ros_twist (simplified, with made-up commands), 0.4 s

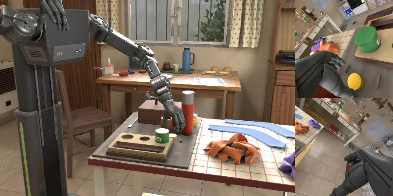R 398 -350 1284, 0 0 -100, 100 0 0, 81, tips 13 -10 103, 18 89 104, 3 90 105, -11 90 102, -24 88 86. L 552 148 846, 0 0 -100, -94 35 0, 70, tips 13 2 105, 18 -80 105, 3 -80 105, -11 -80 102, -23 -81 89. Base. Camera 1036 -952 1305, -47 84 -26, 88 48 0

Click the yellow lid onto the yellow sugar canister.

right_twist: {linear: {x: 0.000, y: 0.000, z: 0.000}, angular: {x: 0.00, y: 0.00, z: 0.00}}
right_gripper: {position: 0.081}
right_thumb: {thumb_x: 0.000, thumb_y: 0.000, thumb_z: 0.000}
right_index: {index_x: 0.000, index_y: 0.000, index_z: 0.000}
right_middle: {middle_x: 0.000, middle_y: 0.000, middle_z: 0.000}
right_ring: {ring_x: 0.000, ring_y: 0.000, ring_z: 0.000}
right_little: {little_x: 0.000, little_y: 0.000, little_z: 0.000}
left_twist: {linear: {x: -0.001, y: 0.001, z: -0.015}, angular: {x: 0.00, y: 0.00, z: 0.00}}
left_gripper: {position: 0.067}
left_thumb: {thumb_x: 0.000, thumb_y: -0.007, thumb_z: 0.001}
left_index: {index_x: -0.001, index_y: 0.008, index_z: 0.000}
left_middle: {middle_x: 0.000, middle_y: 0.008, middle_z: 0.000}
left_ring: {ring_x: 0.000, ring_y: 0.006, ring_z: 0.000}
left_little: {little_x: 0.000, little_y: 0.004, little_z: 0.002}
cmd_vel: {linear: {x: 0.000, y: 0.000}, angular: {z: 0.000}}
